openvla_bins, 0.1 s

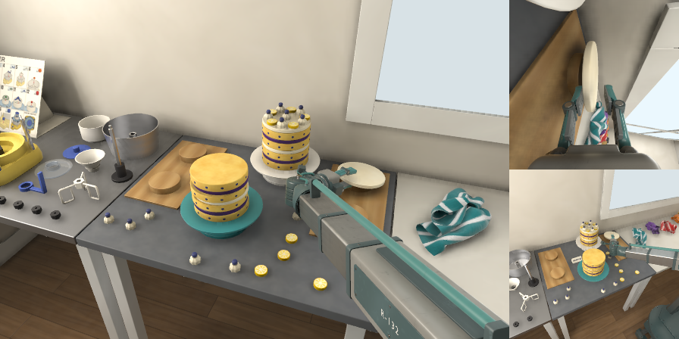R 287 25 1185, 75 -15 65, 18 -89 -41, 34. Base. Camera 1523, -1 -83 -56

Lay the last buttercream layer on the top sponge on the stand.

128 128 128 128 128 128 90 128 128 128
